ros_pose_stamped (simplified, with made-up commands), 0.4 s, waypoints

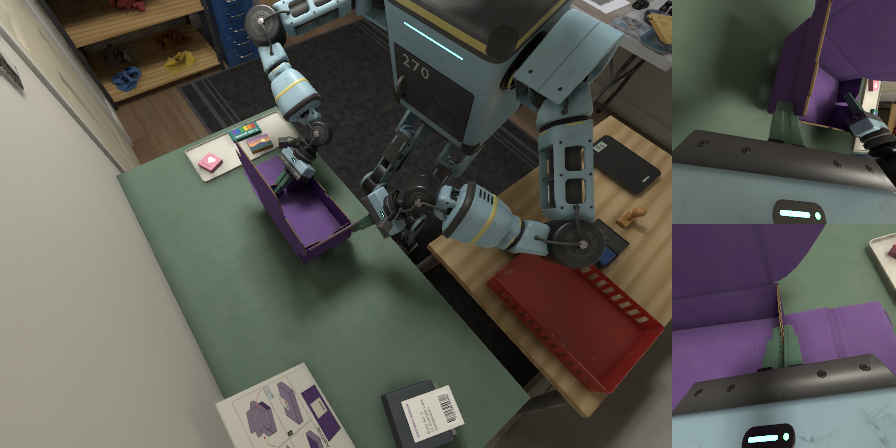R 526 -147 48, 78 -4 -63, -7 -100 -2, 4. L 464 130 121, 48 -41 -78, -8 -90 43, 0. Base. Camera 789 378 857, -35 -34 -87, -75 66 4
right_pose: {position: {x: 0.5256, y: -0.1467, z: 0.0484}, orientation: {x: 0.902, y: -0.039, z: 0.430, w: 0.005}}
right_gripper: {position: 0.0036}
left_pose: {position: {x: 0.4639, y: 0.1303, z: 0.1212}, orientation: {x: 0.942, y: 0.017, z: 0.250, w: 0.223}}
left_gripper: {position: 0.0000}
base: {forward: 0.0000, left: 0.0000, turn_left: 0.000}

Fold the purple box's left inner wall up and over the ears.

right_pose: {position: {x: 0.5246, y: -0.1468, z: 0.0413}, orientation: {x: 0.906, y: -0.028, z: 0.423, w: 0.015}}
right_gripper: {position: 0.0000}
left_pose: {position: {x: 0.4853, y: 0.1126, z: 0.1230}, orientation: {x: 0.954, y: 0.007, z: 0.209, w: 0.213}}
left_gripper: {position: 0.0400}
base: {forward: 0.0001, left: -0.0002, turn_left: 0.000}
